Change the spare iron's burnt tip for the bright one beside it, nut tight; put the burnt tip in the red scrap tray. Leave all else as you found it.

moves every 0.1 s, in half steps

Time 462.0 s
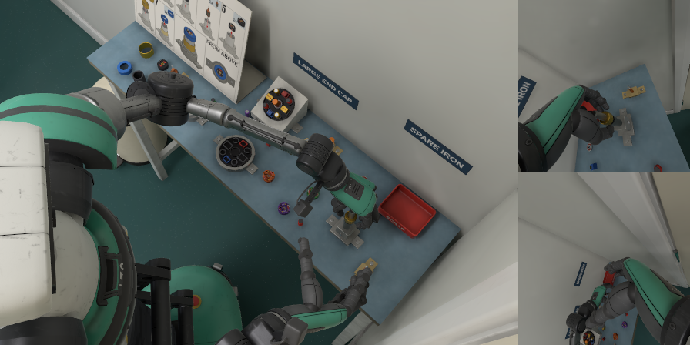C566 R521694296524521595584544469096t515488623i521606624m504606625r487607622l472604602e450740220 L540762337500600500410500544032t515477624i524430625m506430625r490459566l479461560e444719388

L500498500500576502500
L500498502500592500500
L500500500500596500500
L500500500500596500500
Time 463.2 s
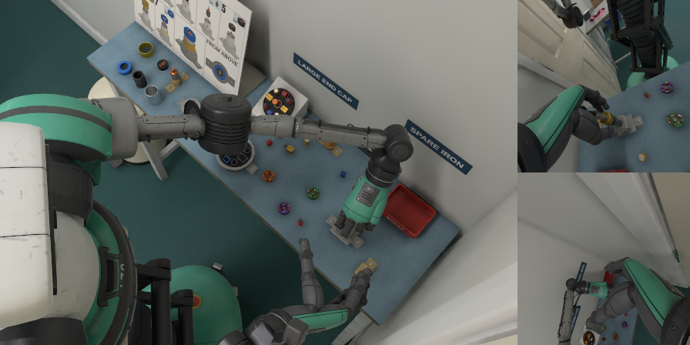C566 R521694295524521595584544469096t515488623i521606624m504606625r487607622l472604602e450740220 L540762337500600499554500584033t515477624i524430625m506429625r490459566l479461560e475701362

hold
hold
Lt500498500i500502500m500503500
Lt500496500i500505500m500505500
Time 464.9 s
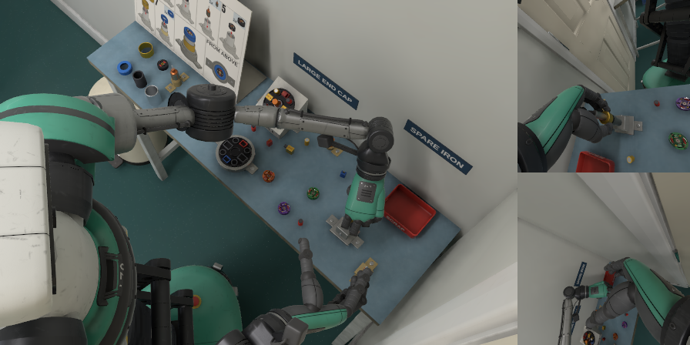C566 R521694296524521595584544469096t515488623i521606624m504606625r487607622l472604602e450740220 L540762337500600501512499599019t515472624i524438625m506437625r490459561l479460555e465709374

L500498502498392498500t500490497l500500498
L500498500498392500500t500491498m500505498r500499497l500500498
L500500500498392498500l500499498
L500500500498392498500r499499498
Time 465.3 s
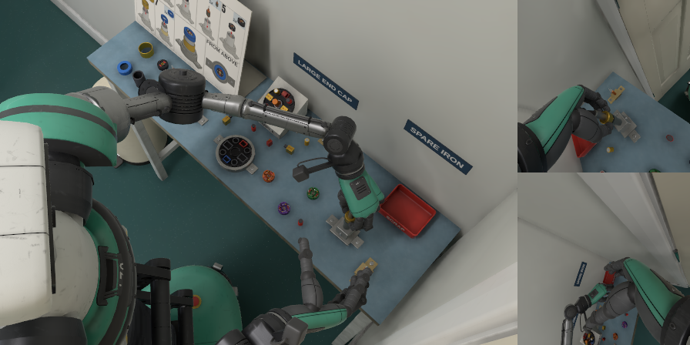C566 R521694296524521595584544469096t515488623i521606624m504606625r487607622l472604602e450740220 L540762337499600501441499580019t515471624i524437625m506437625r490459558l479460552e450715387

L500498498498392498500
L500498498498392500500
L502498498500392500500r500499499l500499499
L502498498500392500500
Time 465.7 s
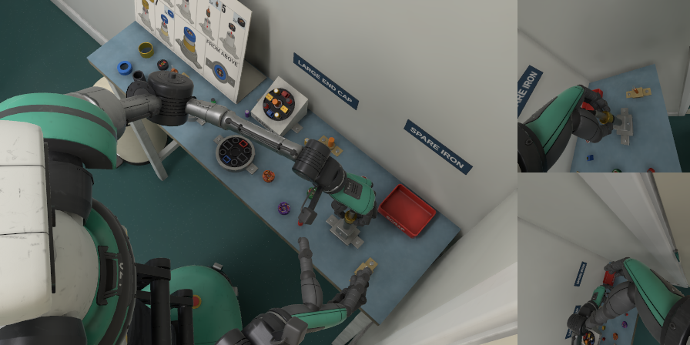C566 R521694296524521595584544469096t515488623i521606624m504606625r487607622l472604602e450740220 L539762337500600500402500519019t515471624i524437625m506437625r490458557l479459552e444720387

L502498500500392500500
L500498500500400500500
L500500498502434500500
L500502498502472500500
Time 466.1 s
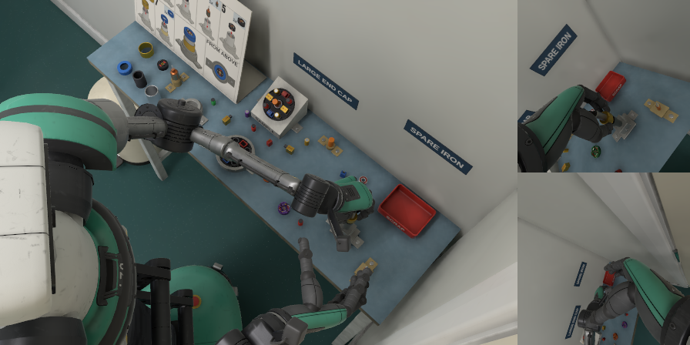C566 R521694296524521595584544469096t515488623i521606624m504606625r487607622l472604602e450740220 L540761337501600499410500456019t515471624i524438625m506438625r490458556l478459551e447727375

hold
hold
hold
hold
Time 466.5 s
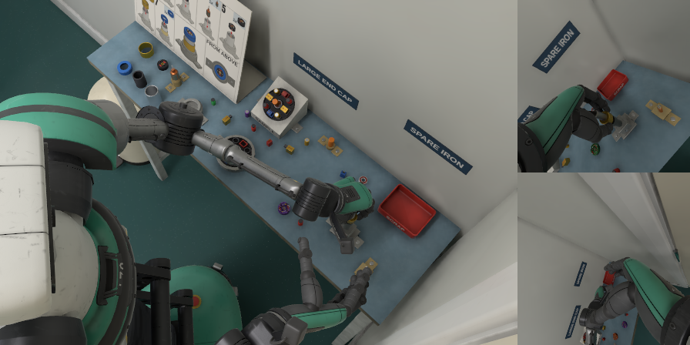C566 R521693296524521595584544469096t515488623i521606624m504606625r487607622l472604602e450740220 L540762337501600500411500454019t515471624i524438625m506438625r490458556l478459551e448727374

L500500500500502502500t500495499i500502499m500502499
L500500500500504500500t501500500i500500501m500501500
L500500500500506500500t500501500i500499500m500499500
L500498500500508500500t500501500i500498500m500498500
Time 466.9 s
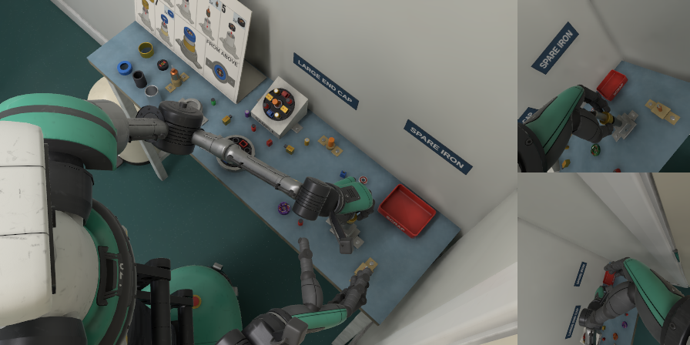C566 R521694296524521595584544469096t515488623i521606624m504606625r487607622l472604602e450740220 L540762337500600500410500456021t515473624i524437626m506437625r490458556l478459551e448727375

L498492500500518498500t500502500i500497500m500497500
L498484500502530496500t500503500i500497500m500497500
L498480500503538494500t500504500i500497500m500497500
L500480500501540494500t500501500i500496500m500496500r500502503l501502502
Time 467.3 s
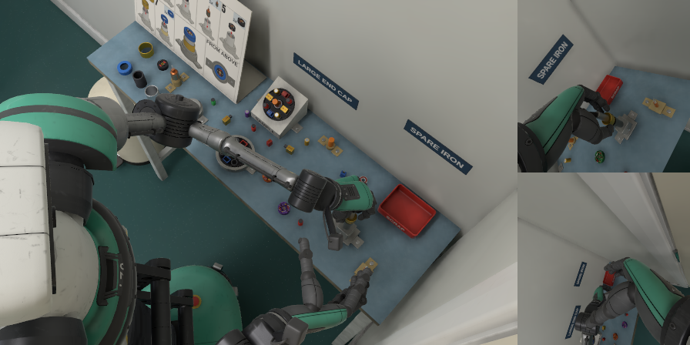C566 R521694296524521595584544469096t515488623i521606624m504606625r487607622l472604602e450740220 L540760337502600501405502470026t515475624i524434625m506434625r490458556l478459551e446725379

L498482500500538496500r500502506l500502505
L500482500500532496500r500500505l501502505
L500488500500520498500r500500503l500501503
Lr500500502l500500502
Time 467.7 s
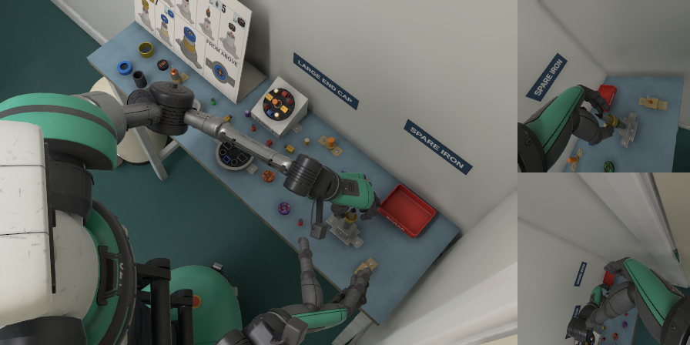C566 R521694296524521595584544469096t515488623i521606624m504606625r487607622l472604602e450740220 L540756337505600500400505495030t515476624i524431625m506430625r490459562l479461556e444722384

Lr500500502l500500502
Lr500500502
Lt500497500i500503500m500503500r500500503l501500503
Lt500495500i500505500m500505500
Li500505500m500505500
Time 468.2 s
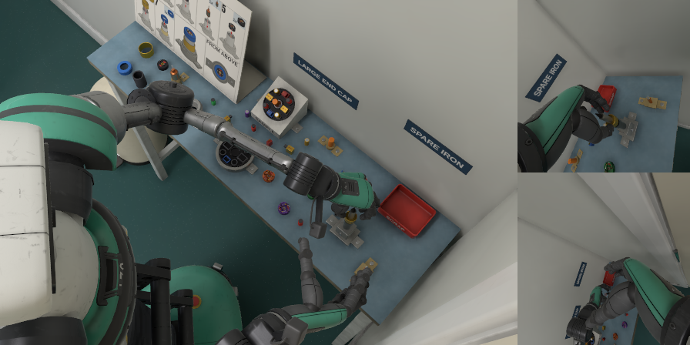C566 R521694296524521595584544469096t515488623i521606624m504606625r487607622l472604602e450740220 L540756337505600500400505496026t515473624i524433626m506433625r490459565l479461559e444722384

Lt500496500i500506500m500505500
L500498500t500496500i500505500m500505500
Li500506500m500505500
Lt500496500i500506500m500505500
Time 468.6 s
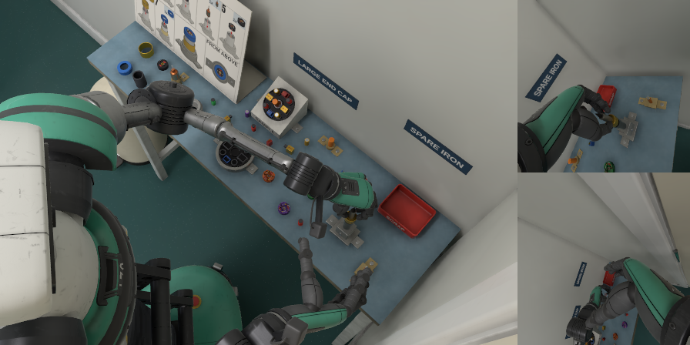C566 R521694296524521595584544469096t515488623i521606624m504606625r487607622l472604602e450740220 L540756337505600500400505495014t515469624i524440626m506439625r490459566l479461560e444722384

Lt500496500i500506500m500505500
Lt500496500i500506500m500505500
Lt500501500i500506500m500506500
Lt500497499i499502499m500502499
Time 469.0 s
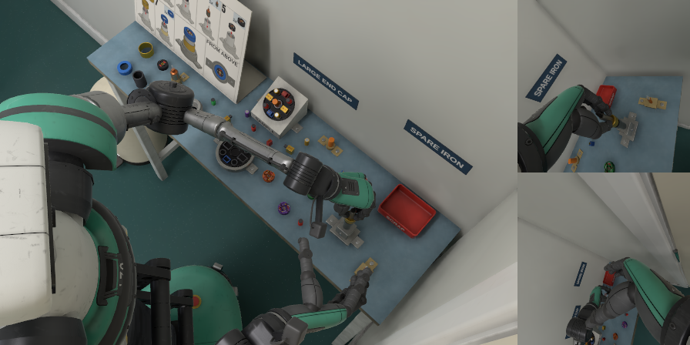C566 R521694296524521595584544469096t515488623i521606624m504606625r487607622l472604602e450740220 L540756337505600500400505495007t515467625i524446626m507444626r490459566l479461560e444722384

Lt500490497i499503498m499503498r500500498l500500498
Lt501483494i498504497m499504496r500500497
Lt501483494i498506497m499506496l501500497
Lm500507497r500500497l501499497
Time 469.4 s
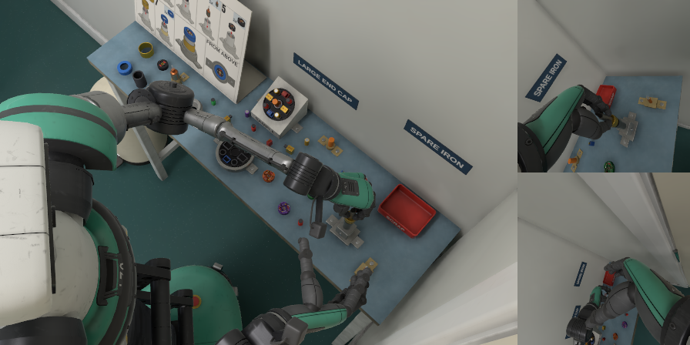C566 R521694296524521595584544469096t515488623i521606624m504606625r487607622l472604602e450740220 L540756337505600500400505495004t516464624i523446625m506444625r490459563l479461558e444722384

L502492500t500486495i499507497r500500497
L502488500l500500498e505492507
L500488500r500500497l500500498
hold
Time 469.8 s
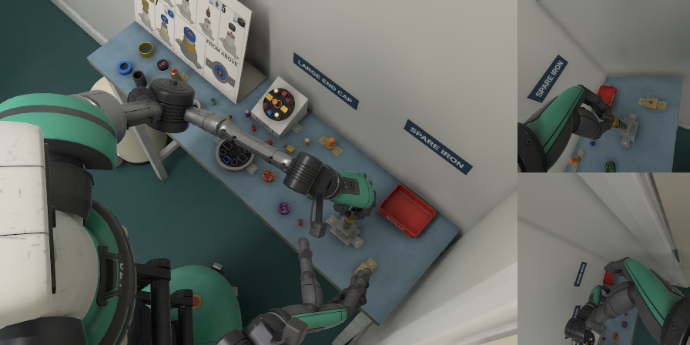C566 R521694296524521595584544469096t515488623i521606624m504606625r487607622l472604602e450740220 L540754337505600500400505495003t516464624i524447625m506444625r490460560l479461555e444721385

L500496500i498506498r500499497l500499498
hold
hold
Lr499499498l500499498
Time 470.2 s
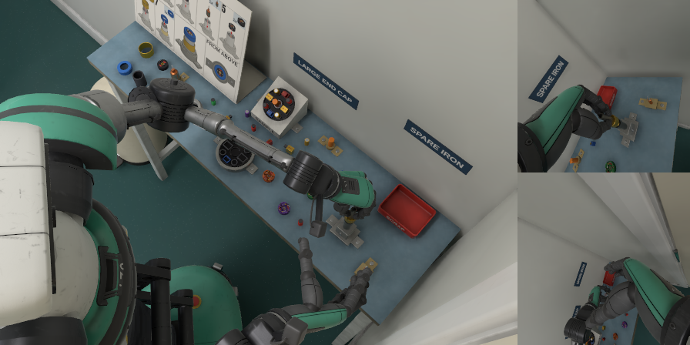C566 R521693296524521595584544469096t515488623i521606624m504606625r487607622l472604602e450740220 L540754337505600500400505495004t516464624i524447625m506444625r490459558l479460553e444721385

L502496500
L500480500500504500500t500487496i499506498
L500458500500506500500r500499499
L500430500500510500500t499488496i499505498
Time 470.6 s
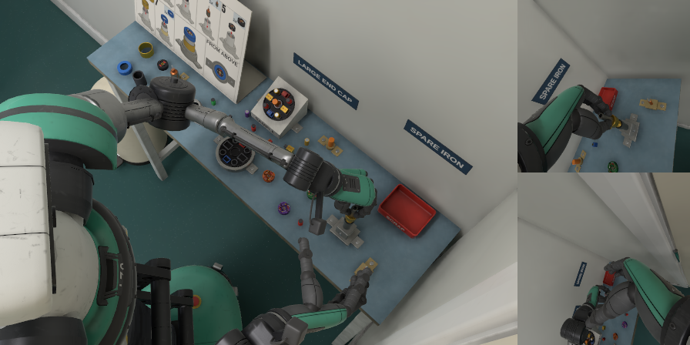C566 R521694296524521595584544469096t515488623i521606624m504606625r487607622l472604602e450740220 L540750337505600500400505498004t516464624i524447625m506444625r490458556l478459551e445720386

L500412502500514500500
L499412506500514500500
L499430512500512500500
L495460530500510500500
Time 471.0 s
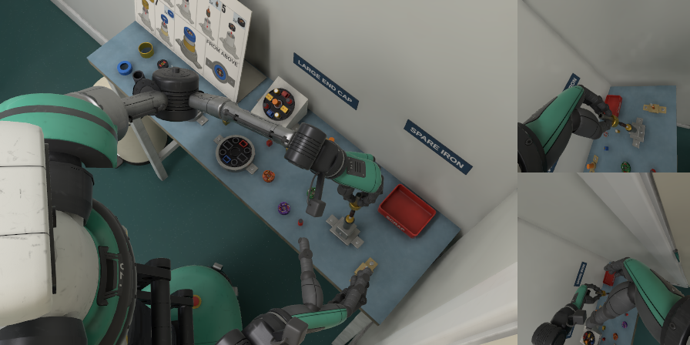C566 R521694296524521595584544469096t515488623i521606624m504606625r487607622l472604602e450740220 L540734338505600500400505507004t515464624i524447625m506444625r490457556l478459551e448715388

L493484548500510500500
L493514552500512500500
L494538546500512500500
L494568540500512500500
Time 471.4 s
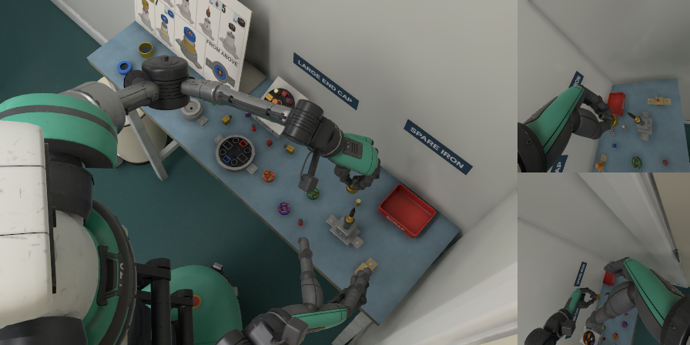C566 R521694296524521595584544469096t515488623i521606624m504606625r487607622l472604602e450740220 L538734346505600500401505514004t515464624i524447625m506444625r490457556l478459551e443713394

L496592538500514500500
L495606536500516500500
L494608538500518500500
L494606538500518500500
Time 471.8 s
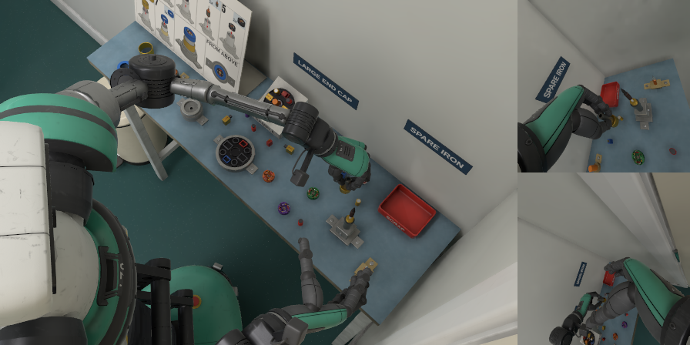C566 R521694296524521595584544469096t515488623i521606624m504606625r487607622l472604602e450740220 L537755355505600499403505525004t515464624i524447625m506444625r490457556l478459551e435716396

L495600536500516500500
L498586524500512500500
L499572514500510500500
L499554506500508500500
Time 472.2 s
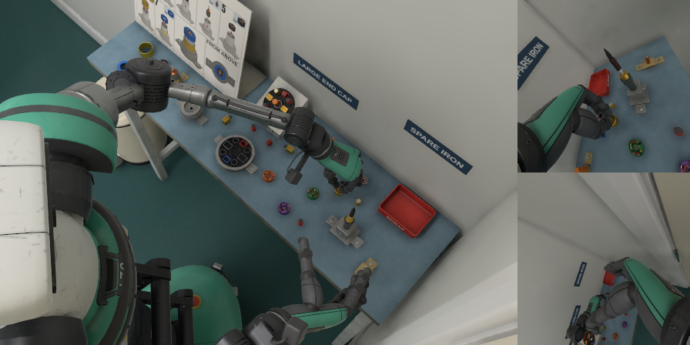C566 R521694296524521595584544469096t515488623i521606624m504606625r487607622l472604602e450740220 L537774360505600498406505534004t515464624i524447625m506444625r490457556l478459551e433718395

L498538502500506500500
L498526498500504500500
L498520500500504500500
L500512500
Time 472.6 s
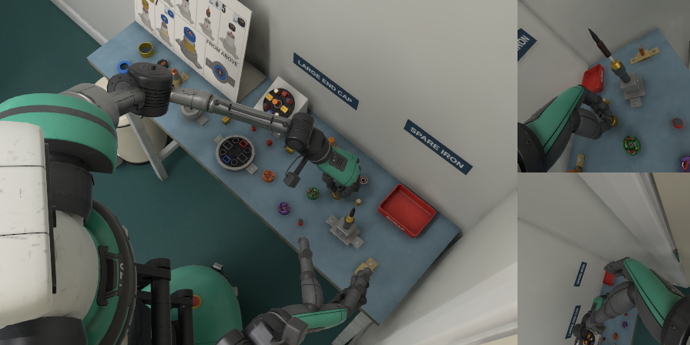C566 R521694296524521595584544469096t515488623i521606624m504606625r487607622l472604602e450740220 L537780360505600498408505538004t515464624i524447625m506444625r490457556l478459551e433720394

hold
hold
hold
L500500500500498500500t500494498i499502499m500504498
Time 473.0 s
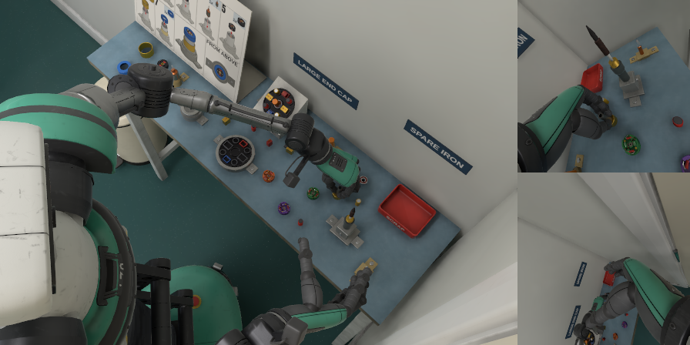C566 R521694296524521595584544469096t515488623i521606624m504606625r487607622l472604602e450740220 L537781361505600498408505538004t515464624i524447625m506444625r490457556l478459551e433720394

L500500500500496500500t501500500i500501500m500501500
L500500500500494500500t500501500i500499500m500499500
L500500500500494500500t500501500i500498500m500498500
L500500500500494500500t499501500i500497500m500497500
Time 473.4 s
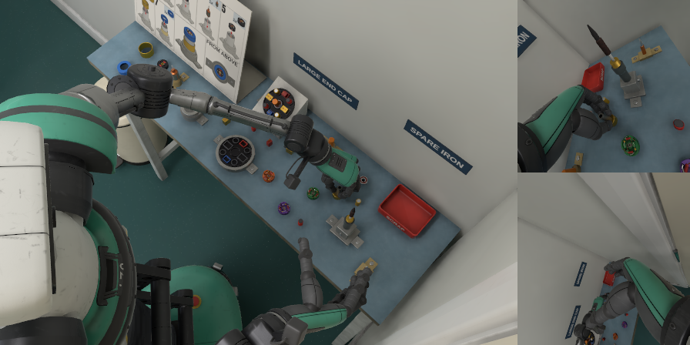C566 R521694296524521595584544469096t515488623i521606624m504606625r487607622l472604602e450740220 L537781361505600498406505535008t516467624i524445625m506442626r490457556l478459551e433720393

L500496500500494500500t500502500i500497500m500497500
L500480500t500508500i500489500m500490500r500500503l500500502
L500458498t500507500m500492500r500501504l500501503
L501428494500502498500t499504500r500502507l501502506
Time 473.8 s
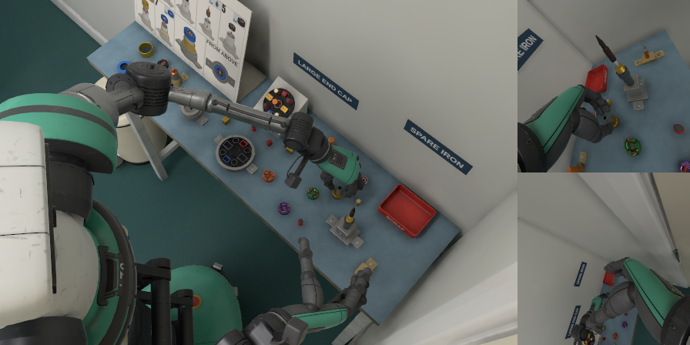C566 R521694296524521595584544469096t515488623i521606624m504606625r487607622l472604602e450740220 L537777360505600498406505533022t516472624i524437625m506435626r490458558l478459553e432719394

L501406486e506470523
L503394470500504500500r500500504l500500503
L504394458500504500500r500500502l500500502
L507394452r500500502l500500502
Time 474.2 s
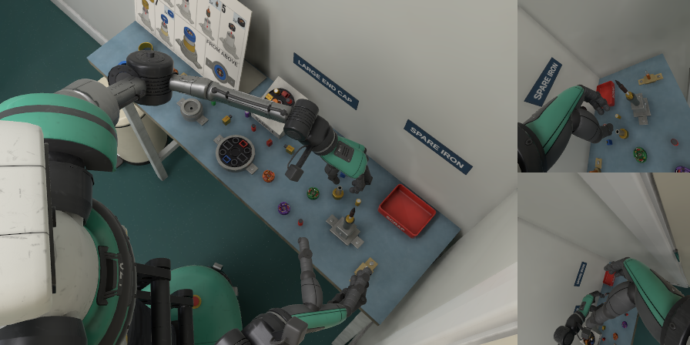C566 R521694296524521595584544469096t515488623i521606624m504606625r487607622l472604602e450740220 L537757355506600498406506535025t515473624i524434625m506433626r490459564l478460558e434714397

L507400450498502500500
L507418452498502500500r500500502
L505444452r500501501
L505472448500502500500
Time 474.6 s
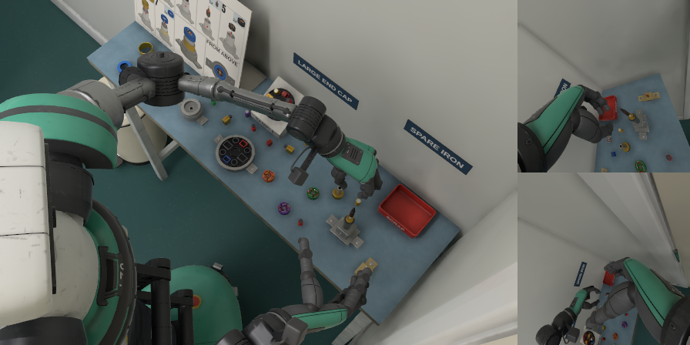C566 R521694296524521595584544469096t515488623i521606624m504606625r487607622l472604602e450740220 L539740344506600498407507536025t515473624i524434625m506433626r490460566l478461559e441712396

L505498446500504498500
L506526460
L502548478
L501558492
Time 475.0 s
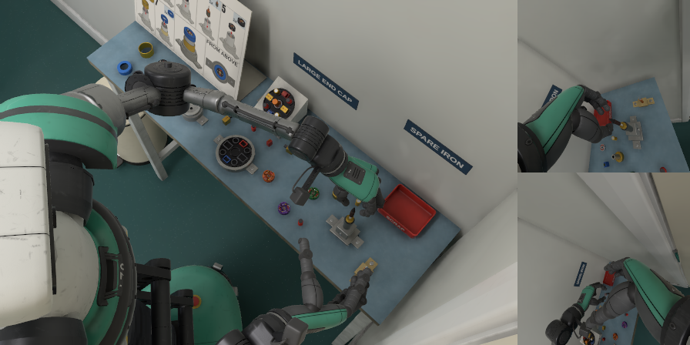C566 R521694296524521595584544469096t515488623i521606624m504606625r487607622l472604602e450740220 L539746337507600498407507537025t515473624i524434625m506433626r490460566l478461559e444715392

L500554498500502500500
L500542500
L500530500
hold
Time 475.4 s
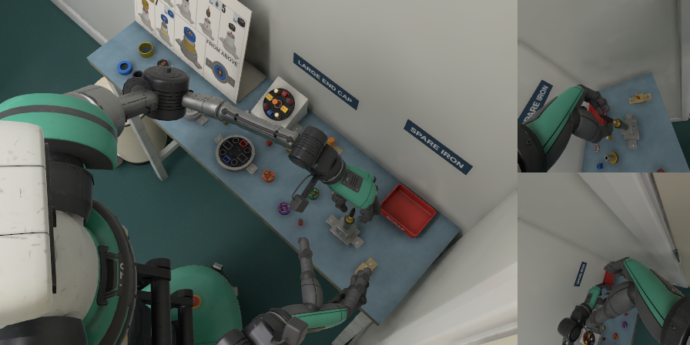C566 R521694296524521595584544469096t515488623i521606624m504606625r487607622l472604602e450740220 L540753337507600498408507538025t515473624i524434625m506433626r490460566l478461559e442718390

hold
L500500500
hold
Lt500498500i499502500m500504499
Lt500495500i499504500m500506499
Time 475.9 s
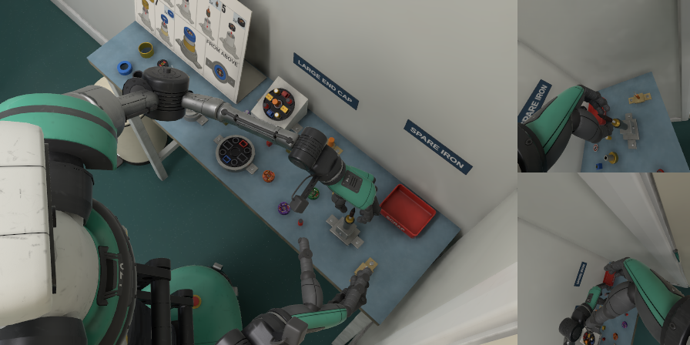C566 R521694296524521595584544469096t515488623i521606624m504606625r487607622l472604602e450740220 L540754337507600498408507538024t515473624i524434625m506434626r490460566l478461559e442718390

Li500504500
Lt500496500i500504500m500504500
Lt500496500i500504500m500504500
Lt500496500i500505500m500504500
